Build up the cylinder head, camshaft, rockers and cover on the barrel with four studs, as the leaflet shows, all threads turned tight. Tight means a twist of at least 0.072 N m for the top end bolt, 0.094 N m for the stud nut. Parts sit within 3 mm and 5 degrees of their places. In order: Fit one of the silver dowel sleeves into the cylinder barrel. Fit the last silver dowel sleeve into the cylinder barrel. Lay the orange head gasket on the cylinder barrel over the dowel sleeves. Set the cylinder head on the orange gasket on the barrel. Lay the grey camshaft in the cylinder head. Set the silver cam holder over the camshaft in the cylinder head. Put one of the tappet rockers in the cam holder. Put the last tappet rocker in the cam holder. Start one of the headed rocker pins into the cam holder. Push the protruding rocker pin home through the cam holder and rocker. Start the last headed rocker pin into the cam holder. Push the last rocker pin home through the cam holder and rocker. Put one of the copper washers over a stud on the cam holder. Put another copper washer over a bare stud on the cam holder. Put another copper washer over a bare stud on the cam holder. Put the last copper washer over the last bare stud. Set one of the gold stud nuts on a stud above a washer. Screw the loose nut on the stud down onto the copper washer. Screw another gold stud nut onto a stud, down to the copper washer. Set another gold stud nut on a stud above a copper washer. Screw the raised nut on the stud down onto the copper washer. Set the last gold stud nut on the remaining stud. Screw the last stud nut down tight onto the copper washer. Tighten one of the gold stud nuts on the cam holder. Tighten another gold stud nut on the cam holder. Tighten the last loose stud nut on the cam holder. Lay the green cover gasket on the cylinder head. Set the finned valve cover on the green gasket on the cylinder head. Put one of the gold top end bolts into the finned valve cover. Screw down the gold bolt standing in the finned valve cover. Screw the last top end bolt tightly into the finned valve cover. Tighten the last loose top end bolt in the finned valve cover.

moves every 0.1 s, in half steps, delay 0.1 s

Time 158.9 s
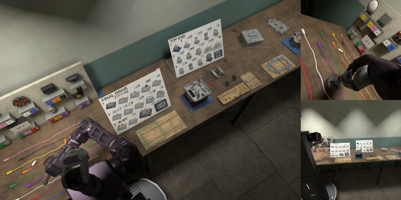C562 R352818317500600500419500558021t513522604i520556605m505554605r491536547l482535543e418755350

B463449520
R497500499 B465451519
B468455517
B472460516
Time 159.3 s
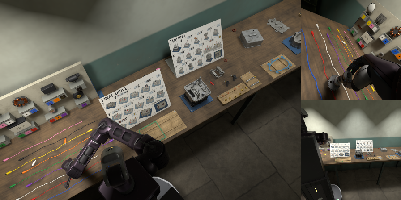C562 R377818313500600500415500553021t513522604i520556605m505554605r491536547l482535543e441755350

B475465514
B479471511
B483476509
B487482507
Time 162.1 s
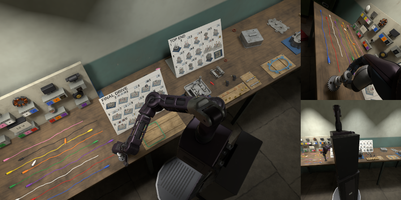C562 R441818336500600500406500535021t512522604i520556605m506554605r491536547l482535543e496755385

R500512500500504500500e507520496
R500526504500508500500e516540492
R501532506500508500500e521546489
R501530506500508500500e521542489
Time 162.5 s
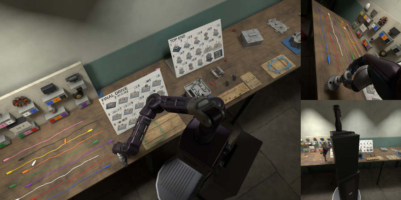C562 R441821336500600500407500538021t512522604i520556605m506554605r491536547l482535543e498760384

R501526502e517534489
R503520501499502503500e513524495
R505512506494500505500
R510504515486500507500
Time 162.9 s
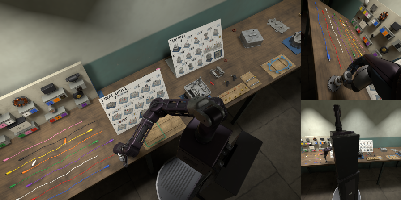C562 R441827338500600500409500541021t512522604i520556605m506554605r491536547l482535543e501767382

R512500523480500508500t504518495
R515500528476500510500
R516500532472500512500
R518502536469500514500e563522558
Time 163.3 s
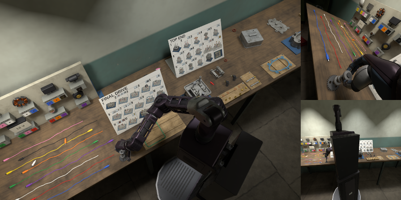C562 R443828342494599486409500541021t513522604i520556605m506554605r491536547l482535543e508769391

R518506540467500515500e568522555
R519510542468500516500e568518549
R520516539470502515500
R519520537471500513500
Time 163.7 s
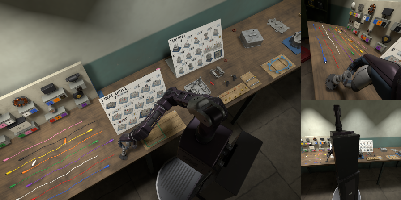C562 R446829350483591463409500541021t514522604i520556605m506554605r491536547l482535543e522773403

R517524534472500512500
R515528533476500510500
R513532529480500508500t501518495
R513534525482500509500
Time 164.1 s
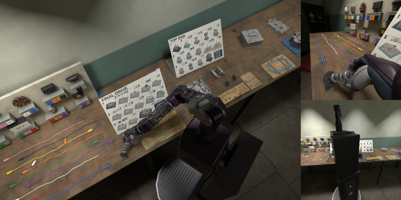C562 R450833357475580445409500541021t514521604i519556605m506554605r491536547l482535543e534777408

R511534521486500507500
R509532518489500505500
R505528511493500504500
R503526505
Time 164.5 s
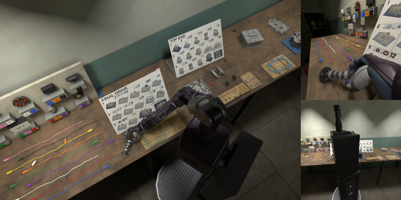C562 R452840362471571436409500541021t513521604i519556605m506554605r491536547l482535543e541781407

R502522504498500501500t502512497i499491497m499498499
R504520503t502512497
R504512503
Rm500499500
